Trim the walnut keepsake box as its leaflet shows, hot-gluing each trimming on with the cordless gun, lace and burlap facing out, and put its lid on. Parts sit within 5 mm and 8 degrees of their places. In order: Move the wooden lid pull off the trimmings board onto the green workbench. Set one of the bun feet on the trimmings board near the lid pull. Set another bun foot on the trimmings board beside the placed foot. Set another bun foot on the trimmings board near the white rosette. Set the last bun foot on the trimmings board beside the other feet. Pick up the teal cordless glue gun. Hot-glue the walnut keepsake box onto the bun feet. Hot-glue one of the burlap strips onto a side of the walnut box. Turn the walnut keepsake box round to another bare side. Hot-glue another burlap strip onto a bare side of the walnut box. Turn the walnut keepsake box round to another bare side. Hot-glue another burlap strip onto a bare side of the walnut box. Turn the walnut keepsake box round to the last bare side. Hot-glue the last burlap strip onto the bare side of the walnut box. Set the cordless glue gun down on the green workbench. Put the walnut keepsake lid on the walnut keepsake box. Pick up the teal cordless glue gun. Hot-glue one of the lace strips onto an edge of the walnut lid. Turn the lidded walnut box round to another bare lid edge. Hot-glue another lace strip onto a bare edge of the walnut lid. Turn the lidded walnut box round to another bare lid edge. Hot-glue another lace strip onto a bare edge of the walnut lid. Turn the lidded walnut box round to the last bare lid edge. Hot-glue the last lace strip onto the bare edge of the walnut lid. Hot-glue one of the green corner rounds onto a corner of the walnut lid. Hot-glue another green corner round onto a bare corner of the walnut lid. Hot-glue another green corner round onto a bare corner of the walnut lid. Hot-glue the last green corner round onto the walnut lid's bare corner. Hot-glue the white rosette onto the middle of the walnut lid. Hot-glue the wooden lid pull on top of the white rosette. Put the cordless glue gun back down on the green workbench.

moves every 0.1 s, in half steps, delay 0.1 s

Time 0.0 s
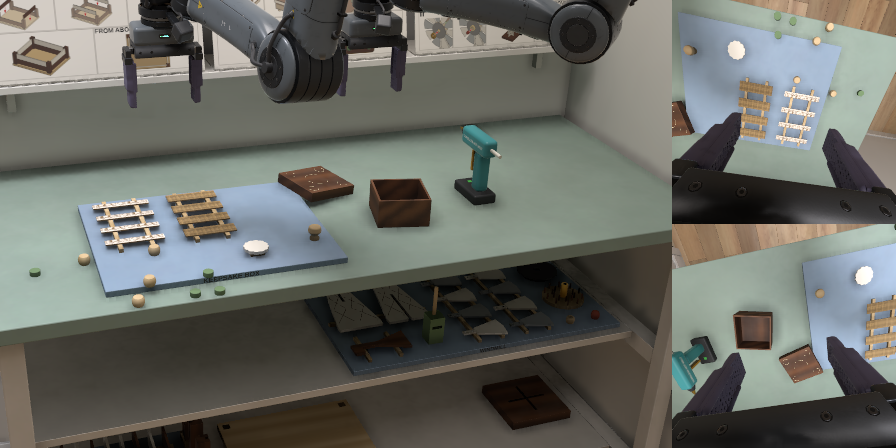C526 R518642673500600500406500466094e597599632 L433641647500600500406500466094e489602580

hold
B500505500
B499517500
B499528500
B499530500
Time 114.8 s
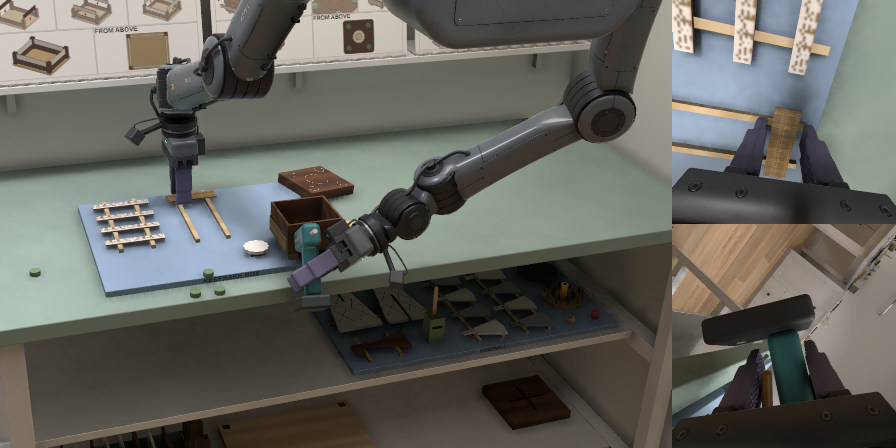C526 R489700605418539457512439422046e610631634 L432705693500600500465500594039e465614617

R528500510
R526498511
R521498507
R512498503
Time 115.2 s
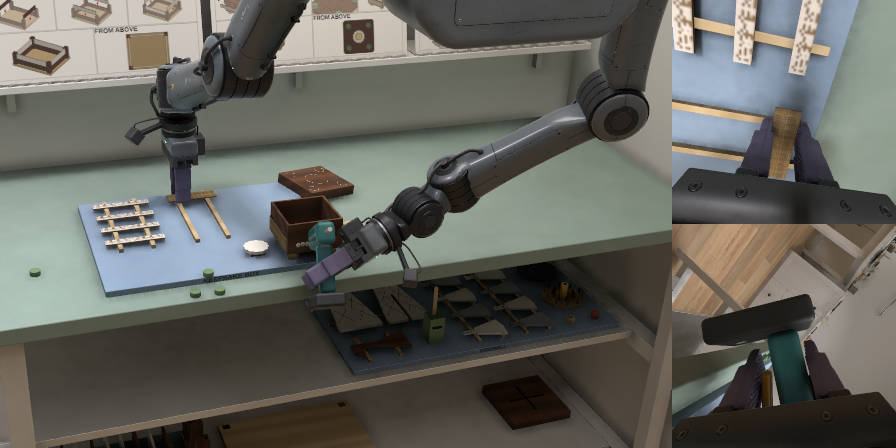C526 R495700608418539457512439421046e615630635 L432705693500600500465500594027e465614617

hold
hold
R500500500
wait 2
R506500500500500500509 L503496499500500500509
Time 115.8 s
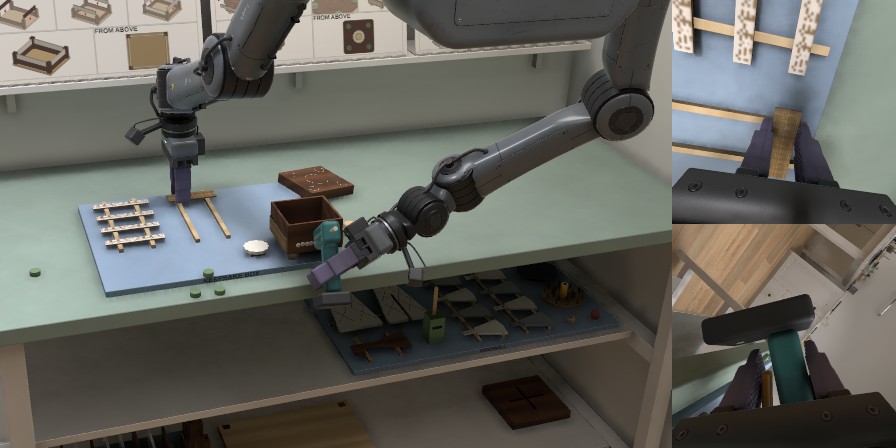C526 R496700608418539457512439422046e615630635 L432705693500600500465500594027e465614617

R512500503 L503488499
R519500506 L510480491509500504500
R520498508 L518474482520498510500
R520498504500498500509 L531478461530496512500
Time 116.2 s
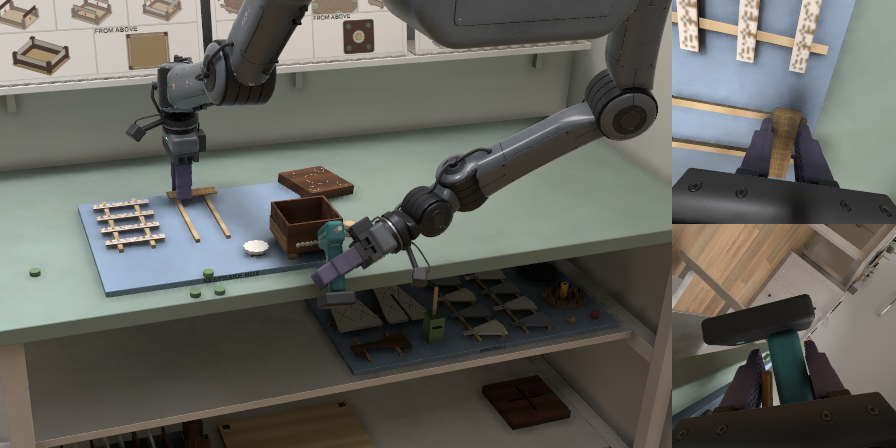C526 R499700609418539457512439421050e619630636 L433702692497600505465494594027e469622607

R512500503 L541480454538496514500
R506500502500500500509 L545476443543496516500e538546340
R503498499 L553468431548496516500
R504494495 L561460421551496513500
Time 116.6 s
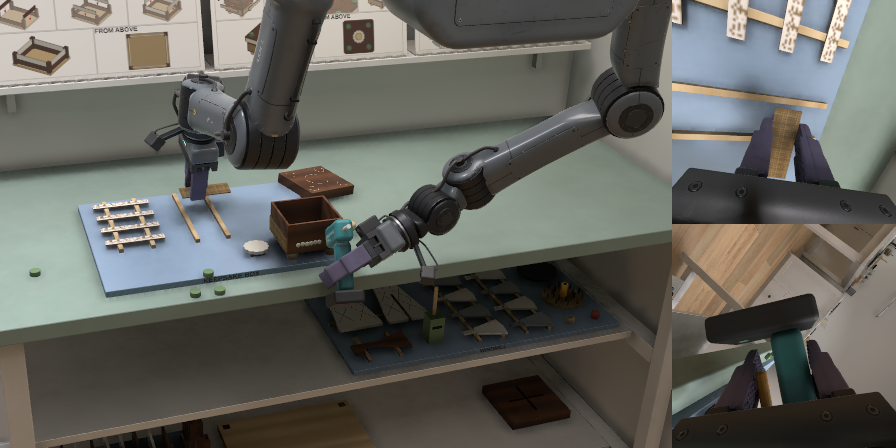C526 R501700610419539457513439422051e620629636 L442696681486593533465464586028e478632573

R509490489 L564456418552496511500
R529484488 L562454418550498510500e537468338
R558478490 L562454418547498511500
R588476496e586476506 L565458417547496511500
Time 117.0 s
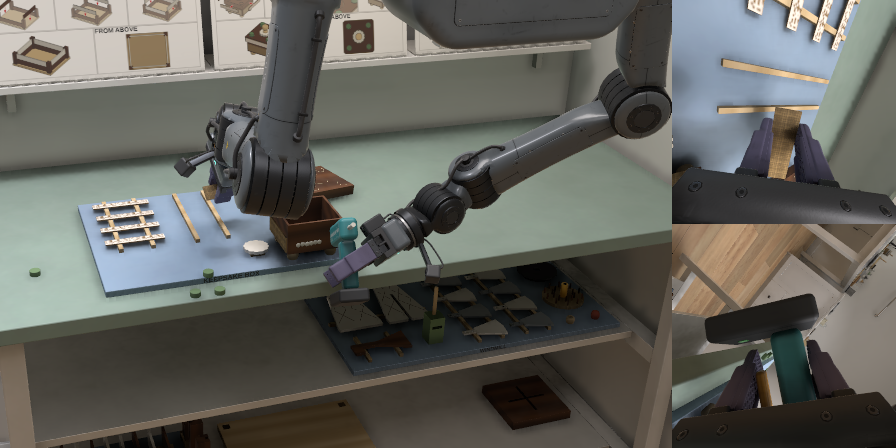C526 R506698607419539457513439422051e628628635 L455687663478574564467433566028e487626537

R606476501e596466508 L566462415549496512500
R606476505e595460505 L567468413548496514500
R598478504e585458503 L569478412546496515500
R576482504e564464503 L571494419545496517500
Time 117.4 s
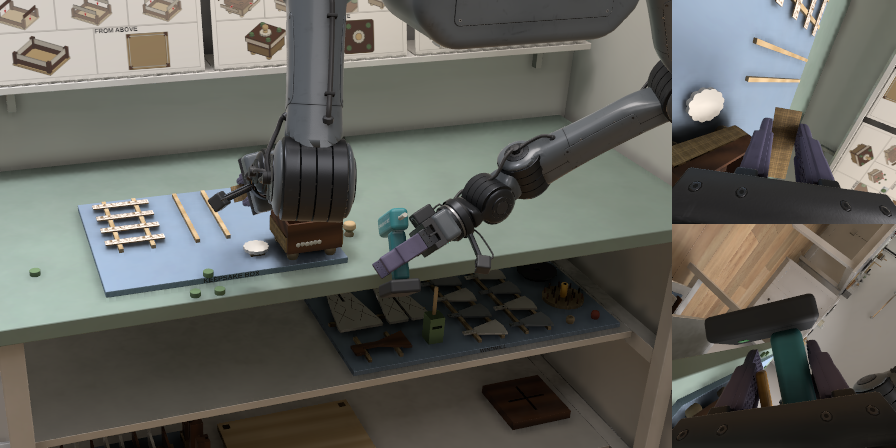C526 R528692608419539457512439421051e649620637 L470679644470545584473411537028e500613516

R545488501 L573516429544498518500
R519494501 L572540441539500521500
R506498500 L566564460531500524500
L558574481522502524500
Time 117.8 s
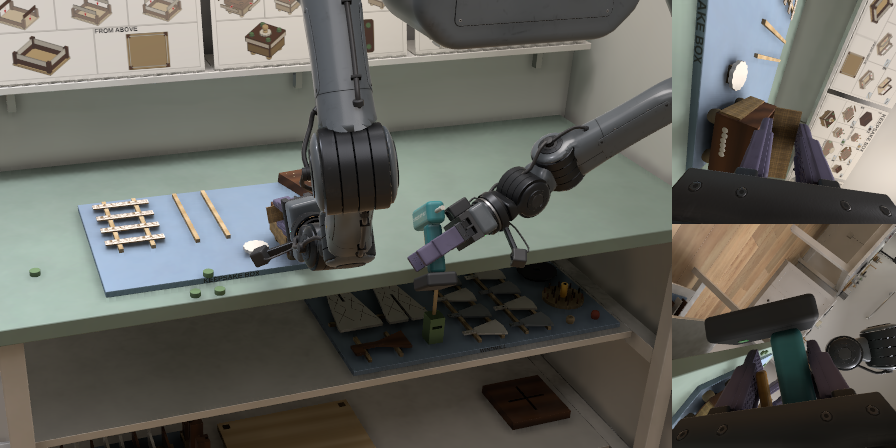C526 R537690608419539457513439422051e654616637 L486685630465513593486401508028e509614520

L544570499513504521500
L524554504505502513500
L510530502
L504512500499500502500
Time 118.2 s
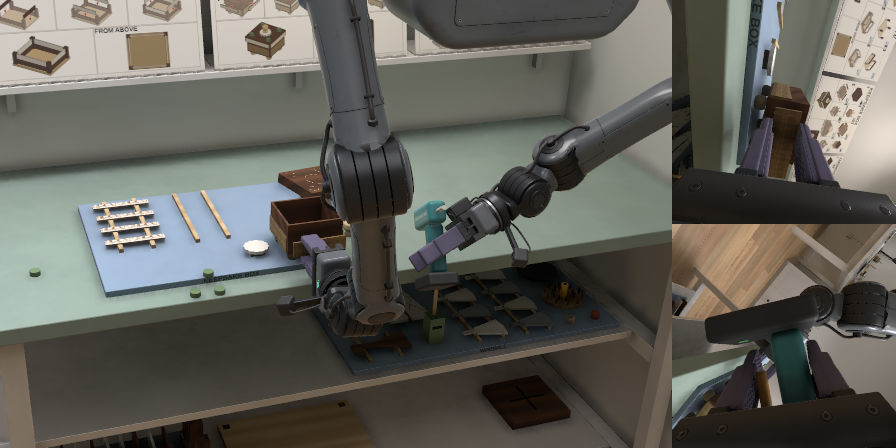C526 R537690608419539457513439422051e654616637 L494698629465499594500400499028e512621533

L501504498
hold
hold
L498500506500502500490
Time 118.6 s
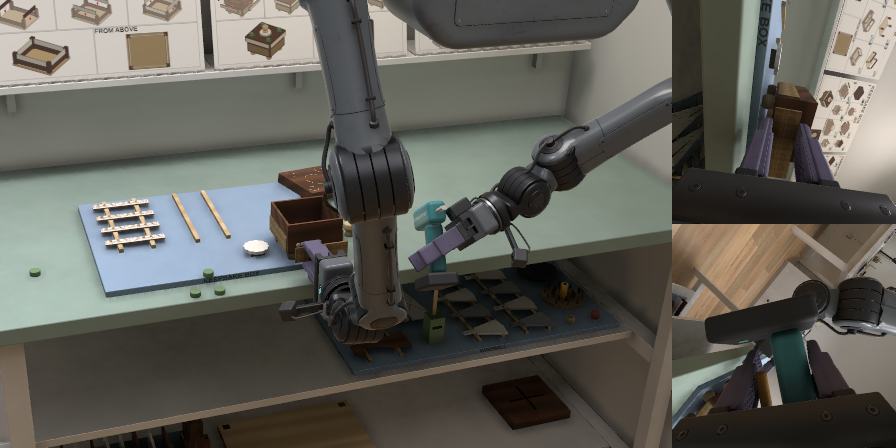C526 R537690608419539457513439422051e654616637 L495699629466500594500400500028e513622533

L496500514
L492498525
L491498531
L490498528
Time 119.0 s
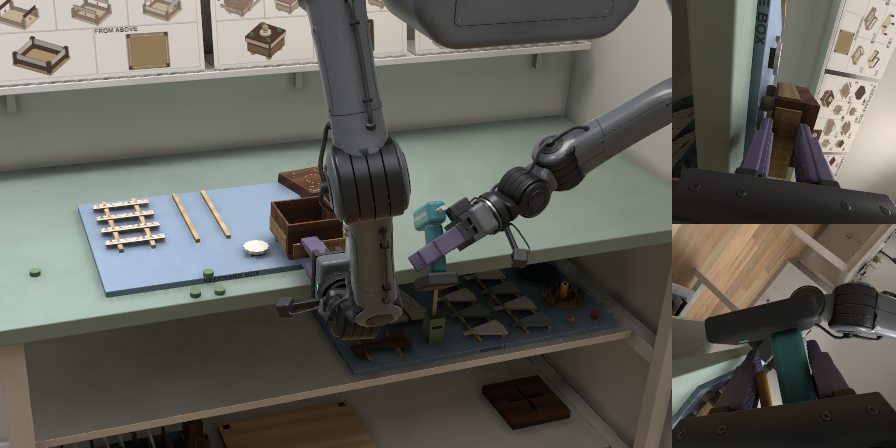C526 R537690608419539457513439422051e654616637 L493699634466499594500400499028e511623535

L493500521
L494500515
L496500509
L498500506
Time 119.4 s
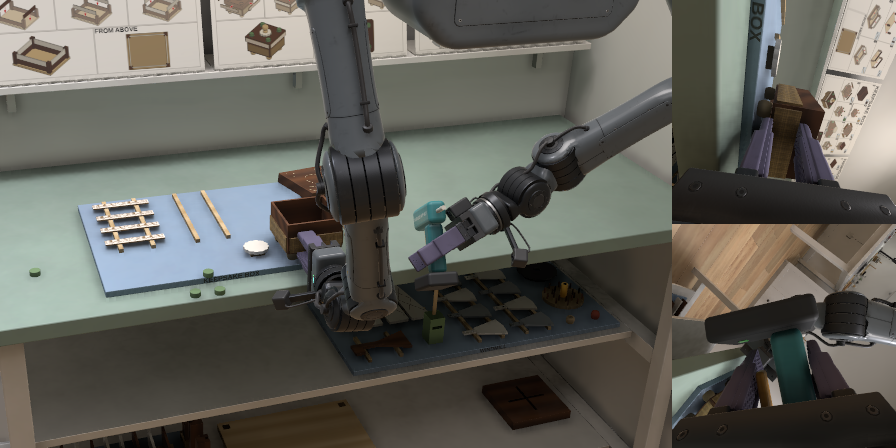C526 R537690608419539457513439422051e654616637 L492699637466499594500400499027e510624537

hold
hold
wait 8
L501500498
L502500496
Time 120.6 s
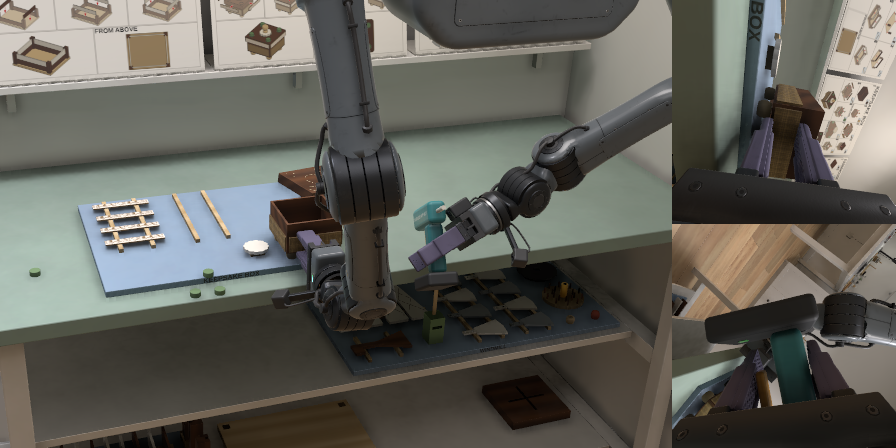C526 R537690608419539457513439422051e654616637 L492699637466499594500400499027e510624537

L503500493
L503500493
hold
L501500498
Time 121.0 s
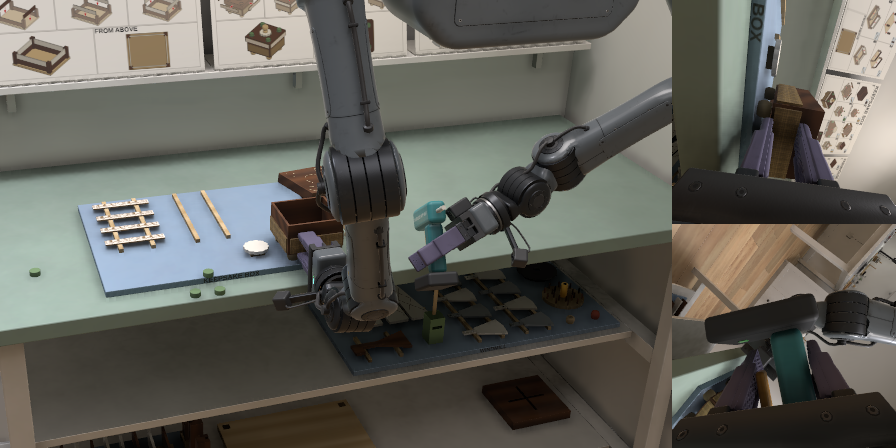C526 R537690608419539457513439422051e654616637 L492699636466499594500400499027e511624536

hold
hold
hold
L500500500500500500510
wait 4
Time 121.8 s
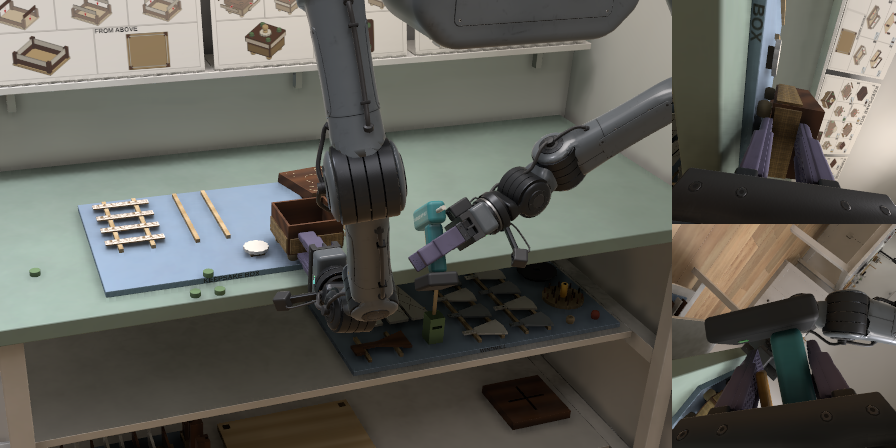C526 R537690608419539457513439422051e654616637 L492699636466499594500400499037e511624536

hold
L500500496
L502500490
L506500481
L512500472
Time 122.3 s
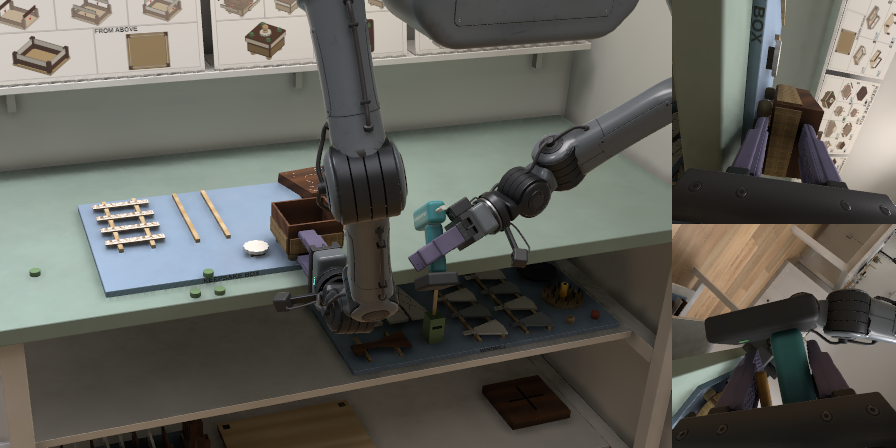C526 R537690608419539457513439422051e654616637 L493699635466500594500400500037e511623535

L511500474
L506500485
L500500496
hold
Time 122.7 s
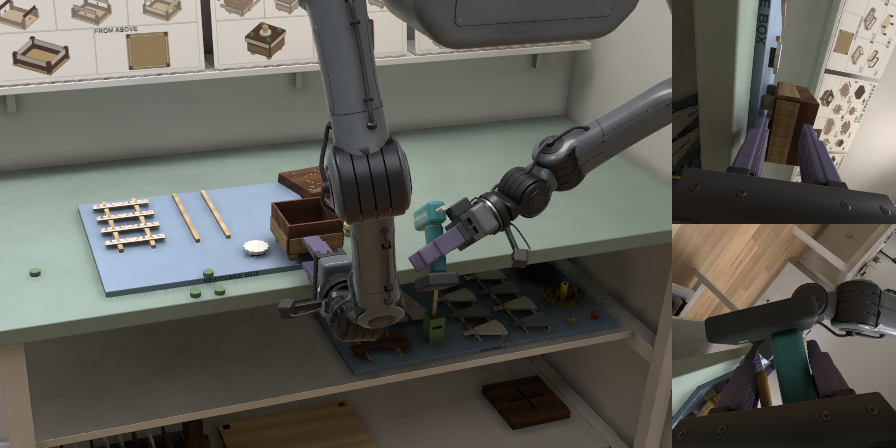C526 R537690608419539457513439422051e654616637 L494699630466500594500400500037e512622533

hold
hold
R500502500 L500498500
R500510500e499510502 Le501502487
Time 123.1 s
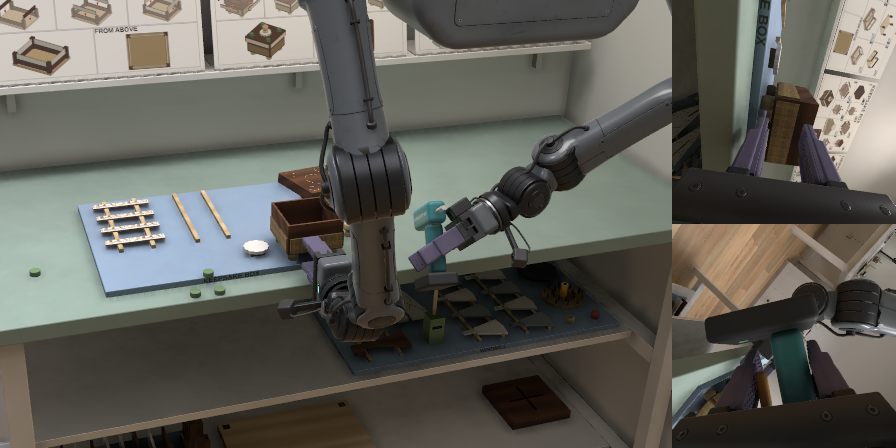C526 R537691608419539457513439422051e654617637 L494699630466499594500400499037e512622533

R500520500e502520501 Le500510478
R500526500e502528501 Le498514473
R500526500e502528501 Le496514472
R499524502e502526501 L500500500e497514477
